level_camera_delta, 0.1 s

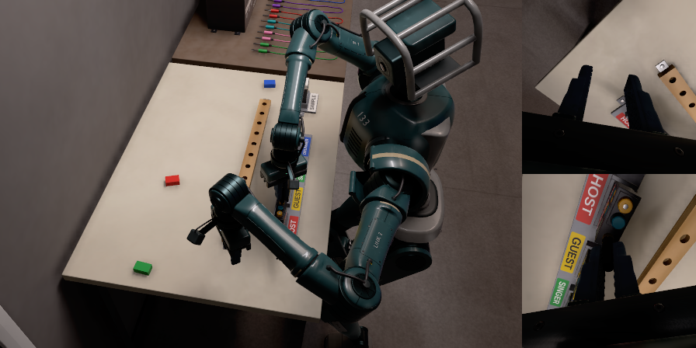R 66 1006 824, 0 100 0, -90 0 -44, 11. L -57 939 599, -1 100 0, -42 -1 91, 35. Base. Camera 1995, 1 75 66, 100 -1 0

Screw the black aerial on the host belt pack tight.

R500500499500502500497 L500500500 B500500500
